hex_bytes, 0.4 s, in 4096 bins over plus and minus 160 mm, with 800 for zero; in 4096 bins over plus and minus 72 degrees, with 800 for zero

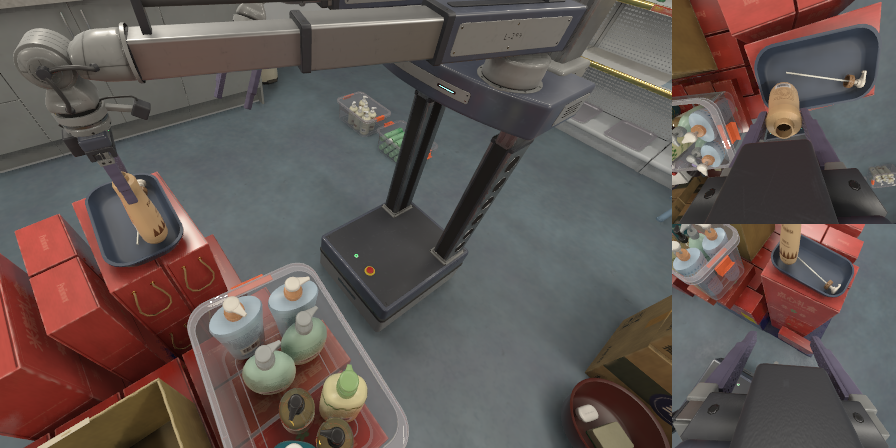R -223 407 723, -26 83 -49, -88 0 47, 80. L -373 448 442, 0 100 0, -50 0 86, 48. Camera 1473, 5 77 64, 100 -7 0

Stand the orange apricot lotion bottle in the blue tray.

79E80088480081D7FF0007F78048A6800800800873
